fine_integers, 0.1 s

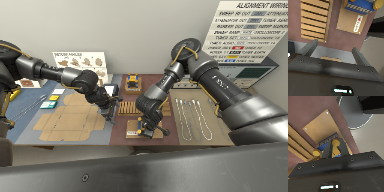R 288 -54 88, 0 0 -100, -92 38 0, 24. L 404 151 123, -2 -21 -98, -100 8 0, 110. Base. Head -4 54. Camera 123 -6 689, 58 -4 -81, -8 -100 0
28849,-5364,8831,17467,-26103,-23,2359,40395,15097,12279,20233,-21874,2142,11000,0,0,0,-768,9439

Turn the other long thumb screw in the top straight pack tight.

28864,-5355,8820,13354,-28428,-24,1255,40397,15116,12288,20235,-21875,2146,11000,0,0,1,-771,9437
